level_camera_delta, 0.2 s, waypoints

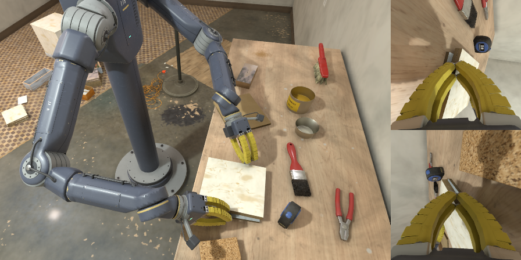R 85 721 292, 85 52 7, -52 86 -4, 0. L 183 722 483, 34 59 -73, 25 -81 -54, 0. Camera 1640, -1 75 66, 100 1 0

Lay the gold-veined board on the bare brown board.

R501500504 L499500496
